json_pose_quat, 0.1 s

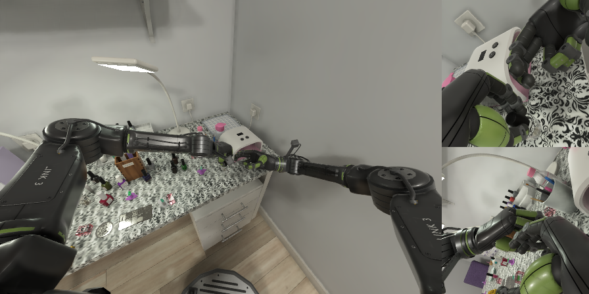R 499 -28 899, -59 78 19, 77 62 -17, 54, tips 15 12 125, 24 81 126, 6 82 125, -10 41 66, -22 39 59. L 547 42 833, 10 -7 -99, -87 48 -12, 12, tips 15 -32 124, 24 -56 125, 7 -62 126, -10 -43 56, -22 -42 51. Base. Head 7 42. Camera 107 10 1330, 73 9 -68, 12 -99 0
{"right": {"position": [0.499, -0.028, 0.899], "rotation": [0.718, -0.334, -0.542, -0.282], "gripper": 0.054, "thumb": [0.015, 0.012, 0.125], "index": [0.024, 0.081, 0.126], "middle": [0.006, 0.082, 0.125], "ring": [-0.010, 0.041, 0.066], "little": [-0.022, 0.039, 0.059]}, "left": {"position": [0.547, 0.042, 0.833], "rotation": [0.024, -0.509, 0.859, -0.054], "gripper": 0.012, "thumb": [0.015, -0.032, 0.124], "index": [0.024, -0.056, 0.125], "middle": [0.007, -0.062, 0.126], "ring": [-0.010, -0.043, 0.056], "little": [-0.022, -0.042, 0.051]}, "base": [0.000, 0.000, 0.000], "head": [0.120, 0.739]}

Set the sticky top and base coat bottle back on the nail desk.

{"right": {"position": [0.499, -0.028, 0.900], "little": [-0.021, 0.039, 0.060]}, "left": {"position": [0.549, 0.043, 0.812], "rotation": [0.029, -0.520, 0.852, -0.055], "gripper": 0.001, "thumb": [0.014, -0.052, 0.117], "index": [0.023, -0.053, 0.124], "middle": [0.005, -0.046, 0.118], "ring": [-0.011, -0.042, 0.056], "little": [-0.021, -0.041, 0.051]}, "head": [0.118, 0.738]}
